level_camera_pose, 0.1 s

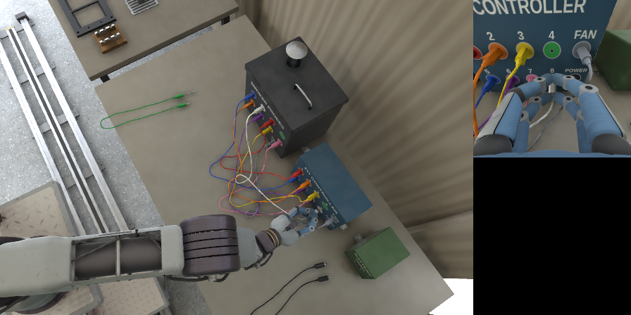R 238 1105 179, 80 36 48, 52 -1 -85, 0, tips 19 -5 146, 18 6 146, -18 9 147, -18 -9 147. Base. Camera 1175, 0 95 32, 100 0 0
R559776295580536548552499415000t500500500i500500500m500500500r500500500 B500500500

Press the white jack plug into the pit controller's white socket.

R561776296580536548552499415000t500510495i500486493m500484493r500516493
